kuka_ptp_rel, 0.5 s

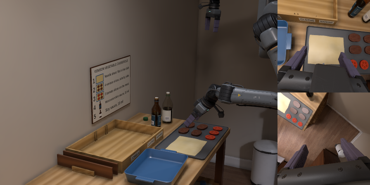R joints 153 44 -136 111 -76 37 -80, 446 -300 565, 6 3 -100, 71 -70 3, 94. L joints -34 20 9 128 -34 -50 39, 355 282 165, 58 -11 -81, -13 -99 3, 94. Torso joints 731. Base. Camera -175 1927 790, 43 -86 -27, -89 -45 0

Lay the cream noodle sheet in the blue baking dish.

R: PTP_REL {A1 0.04, A2 -0.07, A3 0.03, A4 -0.10, A5 -0.04, A6 0.10, A7 -0.05}
L: PTP_REL {A1 -6.02, A2 -1.41, A3 2.83, A4 1.38, A5 1.11, A6 -2.99, A7 0.65}
